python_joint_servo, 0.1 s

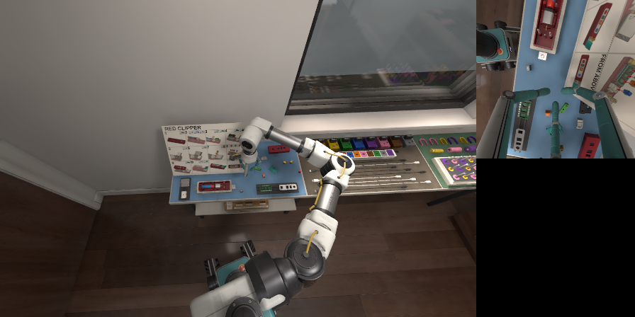R joints 79 58 -72 103 -97 97 -101, 502 -250 83, 0 1 -100, 81 -59 -1, 27, tips 0 -20 199, 18 10 200, -17 9 199. Torso joints 305. Base. Head -22 60. Camera 101 -34 1010, 46 -19 -87, -38 -92 0
arm.servo_j([1.375, 1.017, -1.253, 1.796, -1.687, 1.687, -1.759])
arm.gripper.move(0.027)
arm.move_thumb(0.000, -0.020, 0.199)
arm.move_index(0.018, 0.010, 0.200)
arm.move_middle(-0.017, 0.009, 0.199)
torso.move(0.305)
base.move(0.000, 0.000, 0.000)
head.move(-0.392, 1.049)

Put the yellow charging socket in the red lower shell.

arm.servo_j([1.349, 1.162, -1.227, 1.770, -1.673, 1.670, -1.681])
arm.move_index(0.018, 0.010, 0.199)
